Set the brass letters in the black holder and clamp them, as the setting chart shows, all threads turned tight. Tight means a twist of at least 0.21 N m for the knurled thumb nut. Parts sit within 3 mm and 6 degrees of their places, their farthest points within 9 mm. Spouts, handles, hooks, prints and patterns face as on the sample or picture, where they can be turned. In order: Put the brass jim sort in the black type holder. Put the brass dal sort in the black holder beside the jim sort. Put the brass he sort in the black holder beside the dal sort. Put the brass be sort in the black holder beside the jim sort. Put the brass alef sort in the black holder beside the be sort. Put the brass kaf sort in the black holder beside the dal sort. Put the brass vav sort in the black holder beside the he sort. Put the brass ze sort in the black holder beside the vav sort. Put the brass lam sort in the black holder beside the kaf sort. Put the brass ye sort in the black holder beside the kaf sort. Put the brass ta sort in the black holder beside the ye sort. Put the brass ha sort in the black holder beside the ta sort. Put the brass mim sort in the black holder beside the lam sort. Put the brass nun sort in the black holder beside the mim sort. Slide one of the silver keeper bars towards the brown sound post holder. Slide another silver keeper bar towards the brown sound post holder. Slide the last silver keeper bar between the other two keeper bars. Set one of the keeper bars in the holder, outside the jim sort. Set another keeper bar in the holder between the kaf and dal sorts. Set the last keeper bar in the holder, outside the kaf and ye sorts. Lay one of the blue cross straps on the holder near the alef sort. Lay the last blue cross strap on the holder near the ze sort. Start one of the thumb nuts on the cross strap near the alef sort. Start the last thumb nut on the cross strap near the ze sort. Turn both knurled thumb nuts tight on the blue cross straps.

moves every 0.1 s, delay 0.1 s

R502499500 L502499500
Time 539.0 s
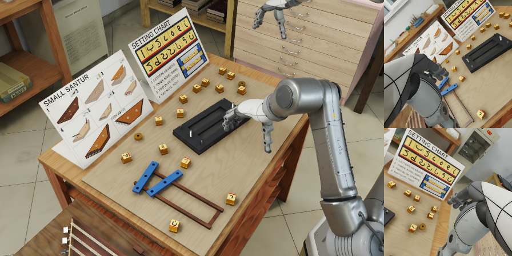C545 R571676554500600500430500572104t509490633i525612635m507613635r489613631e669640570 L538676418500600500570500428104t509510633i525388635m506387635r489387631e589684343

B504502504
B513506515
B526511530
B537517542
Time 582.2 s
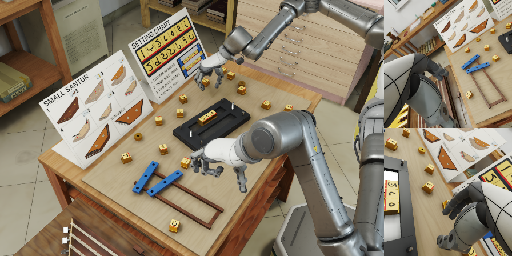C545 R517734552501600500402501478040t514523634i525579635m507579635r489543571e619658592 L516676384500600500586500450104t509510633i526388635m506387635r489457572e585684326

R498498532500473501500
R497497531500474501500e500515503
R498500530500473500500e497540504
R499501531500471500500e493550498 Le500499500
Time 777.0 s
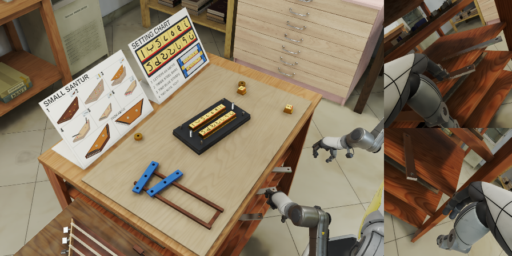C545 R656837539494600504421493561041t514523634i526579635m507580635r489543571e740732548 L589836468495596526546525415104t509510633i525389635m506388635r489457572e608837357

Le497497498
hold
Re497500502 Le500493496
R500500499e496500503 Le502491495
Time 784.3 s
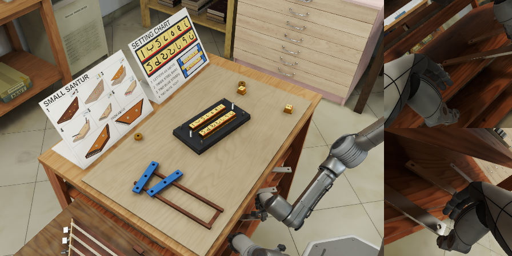C545 R572841464501600500495500600042t514522634i526580635m507580635r489543571e644756476 L545837421493597521562521425047t513481634i525418635m507418635r489457571e606759323

R500499499
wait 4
R501499501
hold
hold
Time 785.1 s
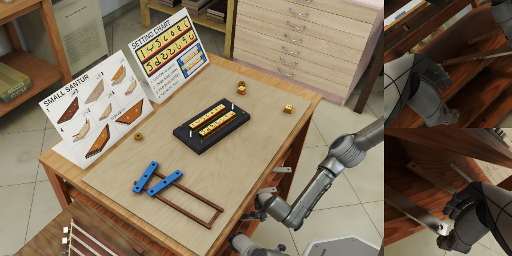C545 R571841464501600500494500600042t514522634i526580635m507580635r489543571e644756476 L545837421493597521562521425047t513481634i525418635m507418635r489457571e606759323

hold
R499502500
R498504501t500501500i500499500m500499500e493496499
R498506501500501501500e492495500
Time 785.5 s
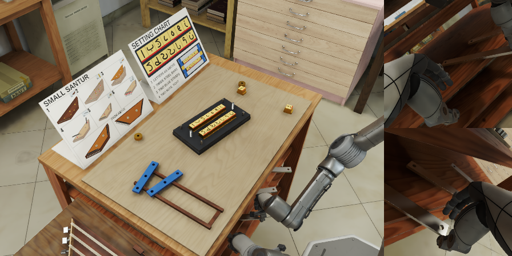C545 R571842464501600500494500600042t514522634i526580635m507579635r489543571e643755476 L545837421493597521562521425047t513481634i525418635m507418635r489457571e606759323

R499508501t500502500e493496498
R500508500499500500500t500503500i500499500m500499500e495497496
R501506500t501512498i499495499m499495499r500501498e495496497
R501505500t500503500i500497500m500497500r500501500e495496499
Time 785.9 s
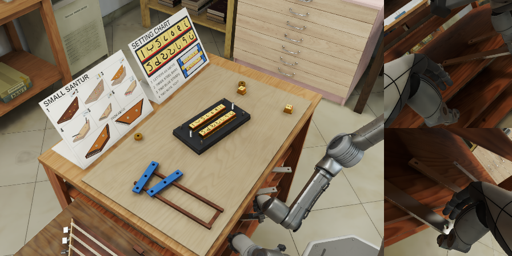C545 R570846464500600500495500600035t515526634i525578635m507577635r489543571e641754475 L545837421493597521562521425047t513481634i525418635m507418635r489457571e606759323

Rt500501500i500496500m500496500r500500501e495497500
R501501500t500510498i500496500m500496499r500499500
Rt502525492i499488497m499489496r500500497
R501499500t503528490i499487496m499488495
